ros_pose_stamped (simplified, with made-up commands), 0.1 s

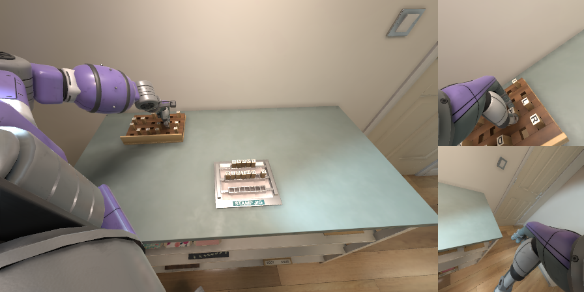R 440 -261 317, 0 0 -100, 100 0 0, 96, tips 15 -12 123, 21 106 124, 4 106 125, -13 107 122. L 383 625 48, 0 0 -100, -64 -77 0, 3, tips 15 -33 125, 16 -59 126, 6 -44 74, -10 -40 66. Base. Head 46 47. Camera 143 57 526, 47 49 -74, 72 -69 0
right_pose: {position: {x: 0.4405, y: -0.2610, z: 0.3166}, orientation: {x: -0.707, y: -0.707, z: 0.000, w: 0.000}}
right_gripper: {position: 0.0960}
right_thumb: {thumb_x: 0.0150, thumb_y: -0.0120, thumb_z: 0.1231}
right_index: {index_x: 0.0211, index_y: 0.1056, index_z: 0.1242}
right_middle: {middle_x: 0.0040, middle_y: 0.1063, middle_z: 0.1253}
right_ring: {ring_x: -0.0125, ring_y: 0.1067, ring_z: 0.1216}
left_pose: {position: {x: 0.3830, y: 0.6248, z: 0.0484}, orientation: {x: 0.940, y: -0.342, z: 0.000, w: 0.000}}
left_gripper: {position: 0.0034}
left_thumb: {thumb_x: 0.0150, thumb_y: -0.0330, thumb_z: 0.1246}
left_index: {index_x: 0.0157, index_y: -0.0591, index_z: 0.1257}
left_middle: {middle_x: 0.0062, middle_y: -0.0438, middle_z: 0.0738}
left_ring: {ring_x: -0.0098, ring_y: -0.0402, ring_z: 0.0658}
base: {forward: 0.0000, left: 0.0000, turn_left: 0.000}
head: {pan: 0.804, tilt: 0.828}

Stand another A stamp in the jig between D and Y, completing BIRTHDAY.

right_pose: {position: {x: 0.4405, y: -0.2609, z: 0.3166}, orientation: {x: -0.707, y: -0.707, z: 0.000, w: 0.000}}
left_pose: {position: {x: 0.3831, y: 0.6248, z: 0.0493}, orientation: {x: 0.940, y: -0.342, z: 0.000, w: 0.000}}
left_gripper: {position: 0.0001}
left_thumb: {thumb_x: 0.0160, thumb_y: -0.0410, thumb_z: 0.1220}
left_index: {index_x: 0.0178, index_y: -0.0500, index_z: 0.1227}
left_middle: {middle_x: 0.0062, middle_y: -0.0438, middle_z: 0.0714}
left_ring: {ring_x: -0.0098, ring_y: -0.0402, ring_z: 0.0634}
head: {pan: 0.802, tilt: 0.828}
